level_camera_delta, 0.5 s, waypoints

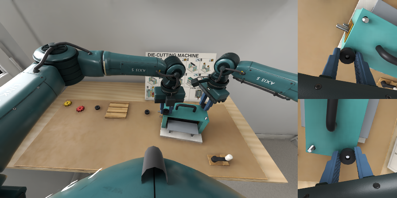R 260 388 347, 0 100 0, -23 0 97, 27. L 77 386 314, 0 100 0, 100 0 3, 28. Base. Camera 537, 0 71 71, 100 0 0

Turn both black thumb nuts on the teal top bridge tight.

R501500503499592500473 L499501499499591501472 B500500500
